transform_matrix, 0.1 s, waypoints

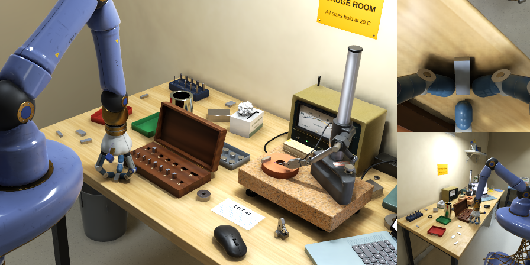R 407 80 0, 0 0 -100, -17 99 0, 20, tips 0 -18 133, 15 9 133, -16 9 133. Base. Camera -467 -1067 942, 64 60 -48, 70 -71 3
matrix: -0.986 -0.166 0.002 0.407 -0.166 0.986 0.001 0.080 -0.003 0.001 -1.000 0.000; gripper: 0.020; thumb: 0.000 -0.018 0.133; index: 0.015 0.009 0.133; middle: -0.016 0.009 0.133
base: 0.000 0.000 0.000

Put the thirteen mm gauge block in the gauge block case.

matrix: -0.986 -0.166 0.001 0.407 -0.166 0.986 0.001 0.081 -0.001 0.001 -1.000 0.001; gripper: 0.011; thumb: 0.000 -0.013 0.133; index: 0.011 0.006 0.133; middle: -0.011 0.006 0.133
